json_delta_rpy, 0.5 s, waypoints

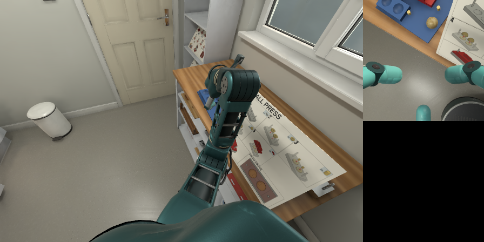R 301 -466 323, 22 -46 -86, -85 35 -40, 56, tips 0 -36 141, 31 18 141, -31 18 141. Base. Head -45 49. Camera 85 -54 688, 47 -47 -75, -70 -71 0

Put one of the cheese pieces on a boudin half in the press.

{"arm": {"position": {"x": 0.1, "y": -0.7, "z": -0.4}, "thumb": {"thumb_x": 0.0, "thumb_y": -0.9, "thumb_z": 0.1}, "index": {"index_x": -0.3, "index_y": -0.4, "index_z": -0.4}, "middle": {"middle_x": 0.8, "middle_y": -0.4, "middle_z": -0.5}}, "base": {"forward": 161.5, "left": -20.9, "turn_left": -15.2}, "head": {"pan": 0.1, "tilt": 0.0}}
